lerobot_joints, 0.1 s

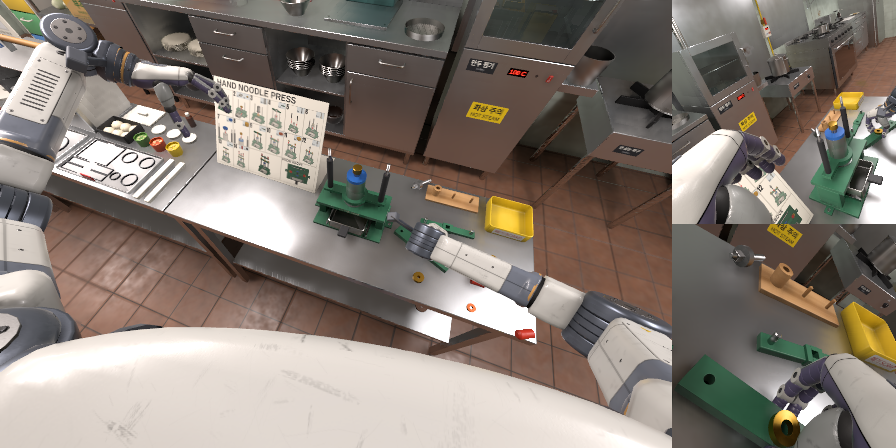R joints 38 34 -76 92 9 -81 102, 520 -198 788, 0 -1 -100, 81 -58 0, 28, tips 15 25 124, 24 68 125, 6 68 125, -10 40 60, -21 40 54. L joints 55 58 -33 67 116 -88 -44, 567 375 1143, -15 -42 -90, -59 76 -26, 90, tips 15 6 124, 20 -99 125, 4 -99 125, -12 -99 121, -28 -99 105. Torso joints 806. Base. Head 9 58. Camera 119 11 1503, 52 8 -85, 16 -99 0
{"right_j1.pos": 37.8, "right_j2.pos": 34.1, "right_j3.pos": -75.9, "right_j4.pos": 92.0, "right_j5.pos": 9.1, "right_j6.pos": -80.8, "right_j7.pos": 101.9, "right_grip.pos": 29, "right_thumb_x.pos": 14.8, "right_thumb_y.pos": 24.9, "right_thumb_z.pos": 124.2, "right_index_x.pos": 23.7, "right_index_y.pos": 67.8, "right_index_z.pos": 125.3, "right_middle_x.pos": 5.9, "right_middle_y.pos": 67.9, "right_middle_z.pos": 125.1, "right_ring_x.pos": -9.8, "right_ring_y.pos": 40.2, "right_ring_z.pos": 59.9, "right_little_x.pos": -21.2, "right_little_y.pos": 39.6, "right_little_z.pos": 54.2, "left_j1.pos": 54.7, "left_j2.pos": 57.8, "left_j3.pos": -33.1, "left_j4.pos": 67.1, "left_j5.pos": 116.3, "left_j6.pos": -87.9, "left_j7.pos": -44.2, "left_grip.pos": 94, "left_thumb_x.pos": 14.9, "left_thumb_y.pos": 5.8, "left_thumb_z.pos": 124.4, "left_index_x.pos": 20.4, "left_index_y.pos": -99.2, "left_index_z.pos": 125.2, "left_middle_x.pos": 4.2, "left_middle_y.pos": -99.4, "left_middle_z.pos": 125.2, "left_ring_x.pos": -12.1, "left_ring_y.pos": -99.4, "left_ring_z.pos": 121.4, "left_little_x.pos": -28.2, "left_little_y.pos": -99.1, "left_little_z.pos": 105.1, "t1.pos": 806.0, "forward.pos": 0.0, "left.pos": 0.0, "turn_left.pos": 0.0, "pan.pos": 9.0, "tilt.pos": 58.0}

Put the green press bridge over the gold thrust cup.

{"right_j1.pos": 39.6, "right_j2.pos": 35.6, "right_j3.pos": -74.3, "right_j4.pos": 97.1, "right_j5.pos": 11.2, "right_j6.pos": -84.9, "right_j7.pos": 99.8, "right_grip.pos": 14, "right_thumb_x.pos": 18.6, "right_thumb_y.pos": 58.4, "right_thumb_z.pos": 111.2, "right_index_x.pos": 21.4, "right_index_y.pos": 49.9, "right_index_z.pos": 119.3, "right_middle_x.pos": 6.0, "right_middle_y.pos": 51.9, "right_middle_z.pos": 118.1, "right_ring_x.pos": -9.8, "right_ring_y.pos": 41.2, "right_ring_z.pos": 56.9, "right_little_x.pos": -21.0, "right_little_y.pos": 39.9, "right_little_z.pos": 52.8, "left_j1.pos": 54.5, "left_j2.pos": 57.9, "left_j3.pos": -33.0, "left_j4.pos": 67.2, "left_j5.pos": 116.4, "left_j6.pos": -87.8, "left_j7.pos": -44.2, "left_grip.pos": 94, "left_thumb_x.pos": 15.0, "left_thumb_y.pos": 6.1, "left_thumb_z.pos": 124.4, "left_index_x.pos": 20.5, "left_index_y.pos": -100.0, "left_index_z.pos": 125.2, "left_middle_x.pos": 4.3, "left_middle_y.pos": -98.8, "left_middle_z.pos": 125.1, "left_ring_x.pos": -12.1, "left_ring_y.pos": -99.4, "left_ring_z.pos": 121.4, "left_little_x.pos": -27.9, "left_little_y.pos": -98.6, "left_little_z.pos": 105.1, "t1.pos": 806.2, "forward.pos": 0.0, "left.pos": 0.0, "turn_left.pos": 0.0, "pan.pos": 8.9, "tilt.pos": 58.0}
